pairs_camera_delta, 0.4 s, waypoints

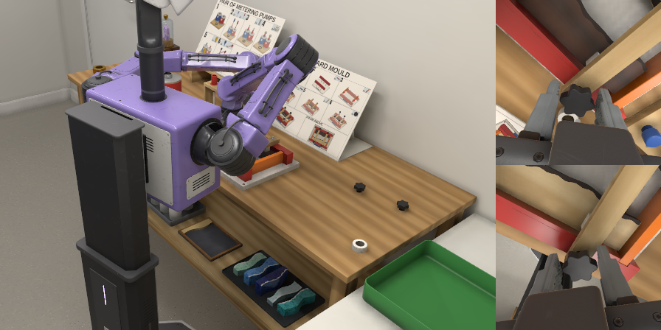R -56 -49 1771, -4 86 51, 98 12 -13, 44. L -3 -163 1967, -4 86 51, -97 -16 19, 44. Base. Camera 958, 4 -86 -51

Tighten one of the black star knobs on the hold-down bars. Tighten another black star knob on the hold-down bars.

R: position x=+1 y=+0 z=+0 rotation rx=+2.3 ry=-54.9 rz=-32.6 | L: position x=+0 y=+0 z=+0 rotation rx=+2.4 ry=-54.6 rz=-32.5 | base forward=+0 left=+0 turn_left=+0.0
